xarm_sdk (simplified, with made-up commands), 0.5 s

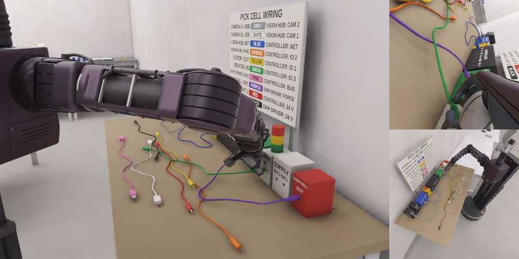R 437 -443 36, 34 -34 -88, 71 71 0, 9, tips 15 24 91, 15 55 92, 6 37 62, -8 34 55, -18 33 49. Base. Camera -351 -685 417, 84 46 -30, 48 -88 -2
arm.set_servo_cartesian([437.4, -443.0, 35.5, 180.0, 28.9, 134.9])
arm.set_gripper_position(97)
arm.move_thumb(14.6, 24.1, 90.8)
arm.move_index(14.6, 55.0, 91.6)
arm.move_middle(5.6, 36.7, 62.5)
arm.move_ring(-8.4, 34.1, 55.4)
arm.move_little(-17.9, 33.3, 48.9)
base.move(0.0, 0.0, 0.0)

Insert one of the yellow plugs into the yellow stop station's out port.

arm.set_servo_cartesian([420.4, -427.4, 73.4, 179.9, 29.0, 134.9])
arm.set_gripper_position(90)
arm.move_thumb(14.7, 23.9, 91.0)
arm.move_index(14.4, 54.8, 91.6)
arm.move_middle(5.6, 36.7, 62.1)
arm.move_ring(-8.4, 34.2, 55.6)
arm.move_little(-17.8, 33.2, 49.8)
base.move(-0.1, 0.1, 0.0)
